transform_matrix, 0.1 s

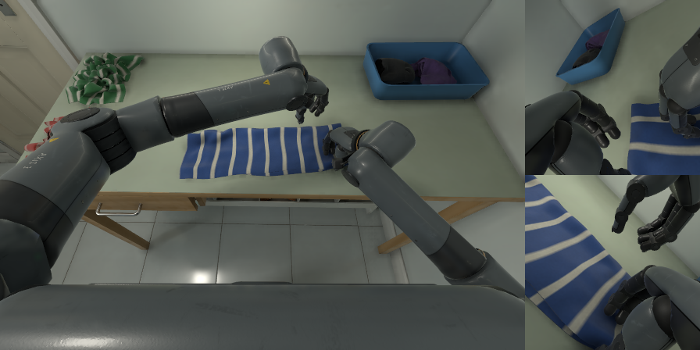R 489 -196 817, 1 0 -100, 97 23 1, 36, tips 16 19 124, 26 71 125, 6 71 124, -15 71 121. L 589 -126 882, 0 0 -100, -61 80 0, 37, tips 17 -20 124, 26 -74 125, 6 -74 125, -15 -74 121. Base. Head 0 60. Camera 116 0 1371, 50 0 -87, 0 -100 0
right matrix: -0.228 0.974 0.010 0.489 0.974 0.228 -0.001 -0.196 -0.003 0.010 -1.000 0.817; gripper: 0.036; thumb: 0.016 0.019 0.124; index: 0.026 0.071 0.125; middle: 0.006 0.071 0.124; ring: -0.015 0.071 0.121
left matrix: -0.795 -0.606 -0.001 0.589 -0.606 0.795 0.003 -0.126 -0.001 0.003 -1.000 0.882; gripper: 0.037; thumb: 0.017 -0.020 0.124; index: 0.026 -0.074 0.125; middle: 0.006 -0.074 0.125; ring: -0.015 -0.074 0.121
base: 0.000 0.000 0.000
head: 0.002 1.051

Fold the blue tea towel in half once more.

right matrix: -0.226 0.974 0.010 0.489 0.974 0.226 -0.001 -0.196 -0.003 0.010 -1.000 0.815; gripper: 0.025; thumb: 0.017 0.026 0.124; index: 0.025 0.066 0.125; middle: 0.006 0.066 0.124; ring: -0.015 0.067 0.121
